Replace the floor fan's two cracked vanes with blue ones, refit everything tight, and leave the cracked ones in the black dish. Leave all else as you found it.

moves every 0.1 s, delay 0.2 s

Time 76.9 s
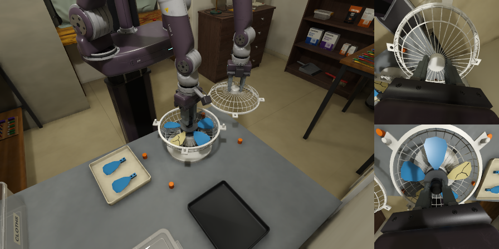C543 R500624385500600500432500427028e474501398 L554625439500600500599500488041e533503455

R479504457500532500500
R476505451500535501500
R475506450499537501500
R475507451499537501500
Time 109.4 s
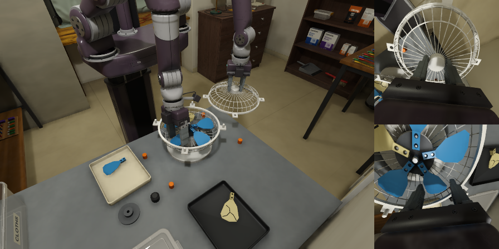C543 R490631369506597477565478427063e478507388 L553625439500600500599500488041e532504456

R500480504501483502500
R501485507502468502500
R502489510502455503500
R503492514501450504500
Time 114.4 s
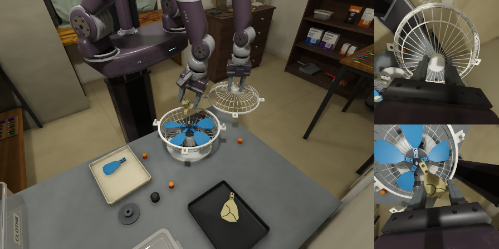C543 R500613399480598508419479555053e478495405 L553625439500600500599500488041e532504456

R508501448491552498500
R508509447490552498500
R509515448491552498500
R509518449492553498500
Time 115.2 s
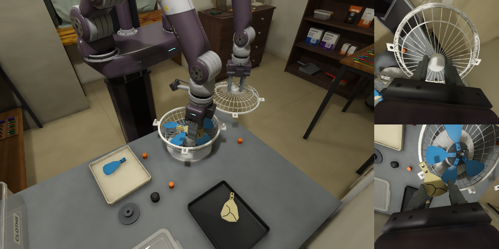C543 R506618355495600505558499581053e475509380 L553625439500600500599500488041e532504457

R508520449495552495500
R508521449495553495500
R507525452496553495500
R507529455496553494500
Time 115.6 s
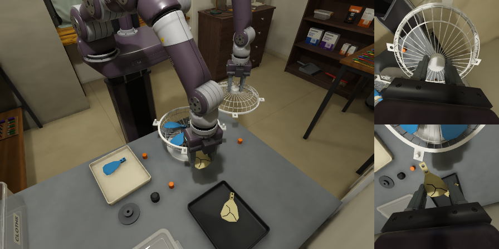C543 R510627333501600499599499515053e474524369 L553625439500600500599500488041e531504457

R506536464497552493500
R504539474497548493500
R502533485498536494500
R501523495499523496500
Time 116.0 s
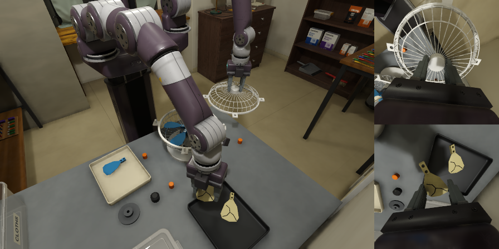C543 R512641315506600493580491441053e473545363 L553625439500600500599500488041e531504457

R500512500499511498500
R499504501
hold
hold
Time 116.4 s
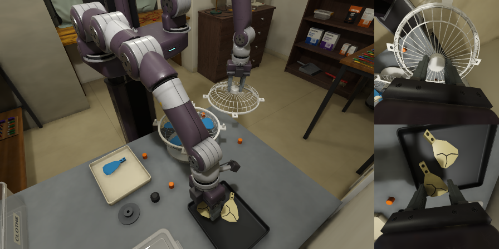C543 R513650312508599489559486420053e472552363 L553625439500600500599500488041e531504457

hold
R501502502500501500500
R503506502500502499500
R502511501
R501514500
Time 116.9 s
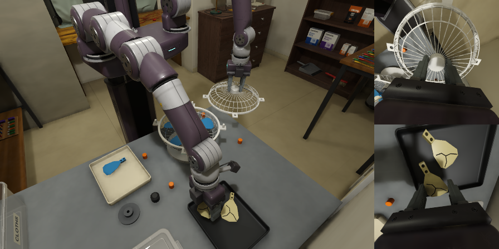C543 R513651312508599489558486420053e473554363 L553625439500600500599500488041e531504457

R501512500
R500507500
R499503500
R499500501500500500511
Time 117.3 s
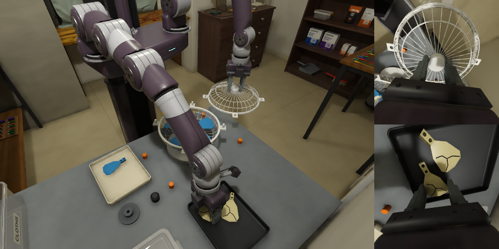C543 R514657312509599489557486419053e472562364 L553625439500600500599500488041e531504457

hold
hold
hold
R499497501
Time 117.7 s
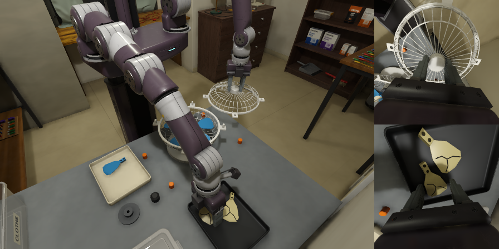C543 R514657312509599489557486419064e472563364 L553625439500600500599500488041e531504457

R499489501
R497481502
R489481506
R478485511501501501500
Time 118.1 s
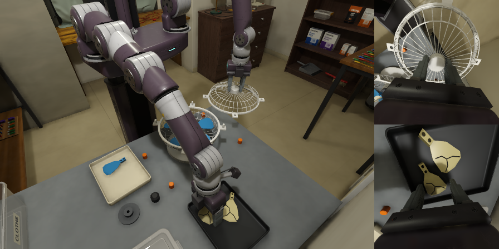C543 R514654312509599489557486419064e472557363 L553625439500600500599500488041e531504457

R464492517501503502500
R452497522502503502500
R447499524502503502500
R447500524502503502500
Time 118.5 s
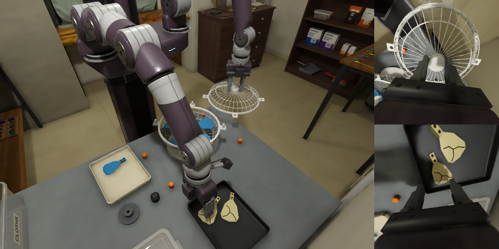C543 R502650318507599490555487418064e469539362 L553625439500600500599500488041e532504457

R447501525502503502500
R446501525503503502500
R447500525503504502500
R447500525502504502500
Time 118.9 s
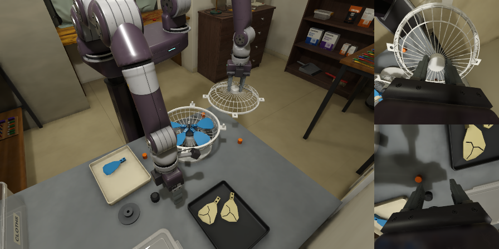C543 R477650330505600493551491415064e460528360 L553625439500600500599500488041e532504456

R446501525502503502500
R447501525503503502500
R447501524503503502500
R447501524503503502500
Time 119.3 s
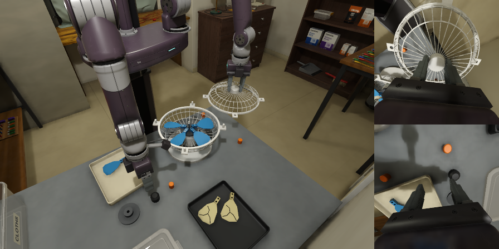C543 R457650340502600495547494412064e448523357 L553625439500600500599500488041e532504456

R449500524503503501500
R452500523502503501500
R463501518502502501500
R476501512
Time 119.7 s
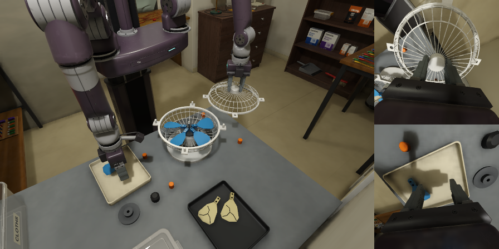C543 R435650351501600499543498410064e432522355 L553625439500600500599500488041e532504456

R488500506
R496499502500501501500
hold
Re501502486
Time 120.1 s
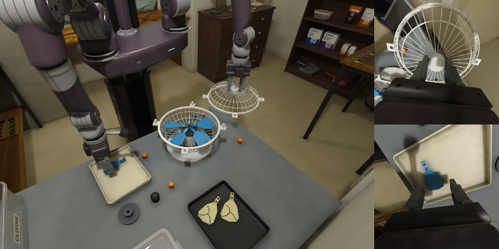C543 R425650356500600500542500409064e426523355 L553625439500600500599500488041e532504456

hold
hold
R498506502500501500500
R496513504
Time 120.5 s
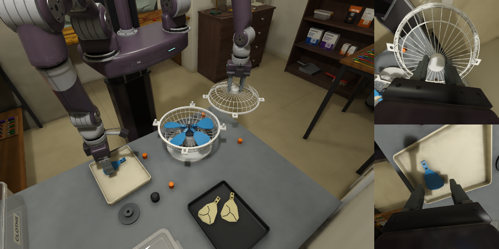C543 R425650356500600500542500409064e426523355 L553625439500600500599500488041e532504456

R497516503500501500500
R498515501
R499512501
R500507502
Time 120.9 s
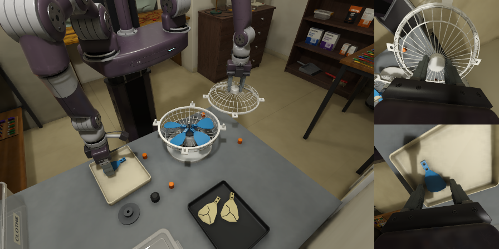C543 R424656356500600501540501408064e425529353 L553625439500600500599500488041e532504456

R500503501
hold
hold
hold
